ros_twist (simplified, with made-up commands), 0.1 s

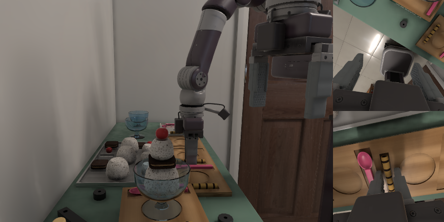R 490 -108 23, 0 0 -100, -34 -94 0, 23. L 495 187 220, 0 0 -100, 0 -100 0, 94. Base. Camera 797 450 272, -38 -91 -18, -92 38 1

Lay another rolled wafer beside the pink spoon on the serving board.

right_twist: {linear: {x: 0.001, y: -0.002, z: 0.049}, angular: {x: 0.00, y: 0.00, z: 0.00}}
right_gripper: {position: 0.023}
left_twist: {linear: {x: 0.000, y: 0.000, z: 0.000}, angular: {x: 0.00, y: 0.00, z: 0.00}}
left_gripper: {position: 0.094}
cmd_vel: {linear: {x: 0.000, y: 0.000}, angular: {z: 0.00}}
